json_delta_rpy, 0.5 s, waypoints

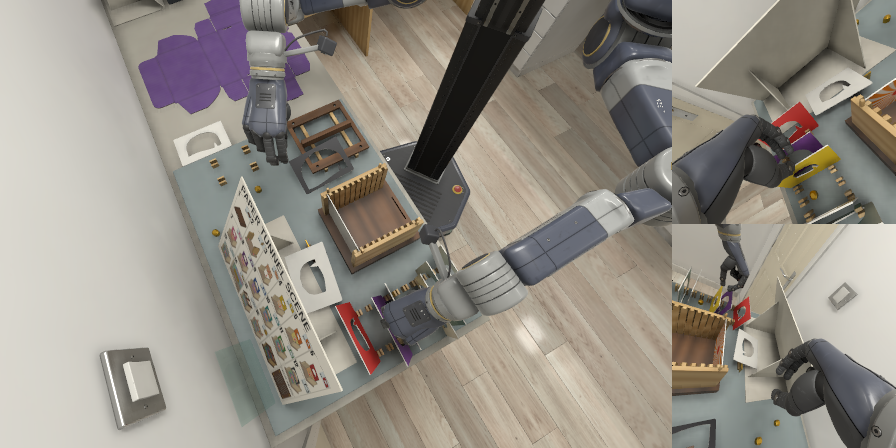R 508 -280 271, 15 5 -99, 90 40 15, 22, tips 15 28 124, 23 65 126, 6 65 125, -10 40 66, -21 39 60. L 664 71 166, -13 8 -99, -80 59 15, 9, tips 15 -35 124, 24 -58 125, 6 -59 125, -10 -40 66, -21 -39 60. Base. Camera 760 -16 813, -29 -16 -94, -47 88 -1

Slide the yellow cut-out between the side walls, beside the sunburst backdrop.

{"right": {"position": {"x": -0.5, "y": -0.1, "z": 0.2}, "thumb": {"thumb_x": -0.4, "thumb_y": 0.1, "thumb_z": 0.0}, "index": {"index_x": 0.0, "index_y": 0.1, "index_z": 0.0}, "middle": {"middle_x": 0.0, "middle_y": 0.1, "middle_z": 0.0}, "ring": {"ring_x": -0.1, "ring_y": -0.1, "ring_z": 0.0}, "little": {"little_x": 0.6, "little_y": 0.4, "little_z": 0.1}}, "left": {"position": {"x": 6.6, "y": 10.5, "z": -8.6}, "rotation": {"roll": 1.9, "pitch": -0.4, "yaw": 0.1}, "thumb": {"thumb_x": 0.4, "thumb_y": 0.0, "thumb_z": 0.7}, "index": {"index_x": 0.0, "index_y": -0.1, "index_z": 0.0}, "ring": {"ring_x": -0.1, "ring_y": 0.5, "ring_z": 0.3}, "little": {"little_x": 0.2, "little_y": -0.1, "little_z": 0.0}}, "base": {"forward": 0.1, "left": 0.0, "turn_left": 0.0}}
